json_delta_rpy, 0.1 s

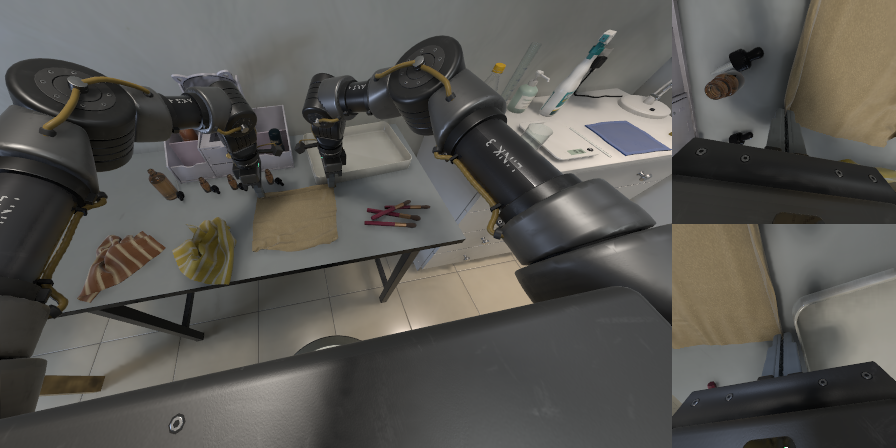R 644 -97 33, 0 -1 -100, 100 1 0, 2. L 642 130 33, -1 0 -100, -100 -1 1, 2. Base. Head -11 55. Camera 122 -13 561, 56 -11 -82, -19 -98 0

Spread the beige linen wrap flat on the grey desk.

{"right": {"position": {"x": 0.1, "y": -0.5, "z": -3.5}, "grip": 0.04}, "left": {"position": {"x": 0.5, "y": 0.9, "z": -3.9}, "grip": 0.00}}
